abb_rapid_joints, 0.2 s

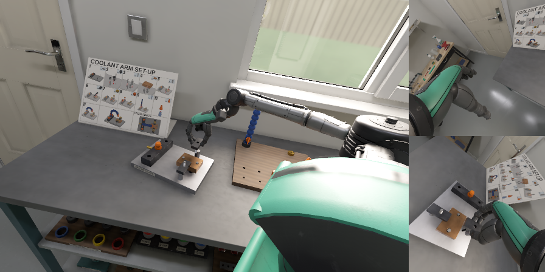R joints 96 103 -91 97 105 -50 -26, 446 -534 109, 0 -1 -100, 97 25 0, 21, tips 15 29 124, 24 64 125, 6 65 124, -10 43 56, -22 42 51. L joints 122 -4 -49 55 51 -112 45, 556 -38 488, 0 0 -100, -100 0 0, 96, tips 15 12 123, 21 -106 124, 4 -106 125, -13 -107 122, -28 -104 102. Torso joints 199. Base. Head -53 26. Camera 136 -74 487, 45 -72 -53, -79 -60 14
T_ROB_R: MoveAbsJ [95.7,102.9,-90.7,97.4,105.4,-50.2,-26.1], vmax, fine, tool0;
T_ROB_R: g_MoveTo 20.8;
T_ROB_R: Set_thumb [14.7,28.6,124.4];
T_ROB_R: Set_index [24.1,64.3,125.4];
T_ROB_R: Set_middle [5.9,64.5,124.2];
T_ROB_R: Set_ring [-9.7,42.9,55.5];
T_ROB_R: Set_little [-21.6,41.6,50.6];
T_ROB_L: MoveAbsJ [121.9,-3.7,-49.0,54.7,50.6,-111.9,44.8], vmax, fine, tool0;
T_ROB_L: g_MoveTo 96.0;
T_ROB_L: Set_thumb [15.1,12.0,123.1];
T_ROB_L: Set_index [21.1,-105.7,124.2];
T_ROB_L: Set_middle [4.0,-106.2,125.3];
T_ROB_L: Set_ring [-12.5,-106.9,121.5];
T_ROB_L: Set_little [-28.1,-104.4,102.2];
Set_torso [198.7];
Set_base [0.0,0.0,0.0];
Set_head [-53.4,26.3];

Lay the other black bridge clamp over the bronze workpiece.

T_ROB_R: MoveAbsJ [95.5,102.7,-91.3,96.7,106.7,-49.7,-27.0], vmax, fine, tool0;
T_ROB_R: g_MoveTo 5.9;
T_ROB_R: Set_thumb [16.6,46.5,118.6];
T_ROB_R: Set_index [22.7,54.9,122.7];
T_ROB_R: Set_middle [5.5,55.8,120.3];
T_ROB_R: Set_ring [-10.0,42.4,56.0];
T_ROB_R: Set_little [-21.1,41.3,51.0];
Set_base [0.2,0.2,0.0];
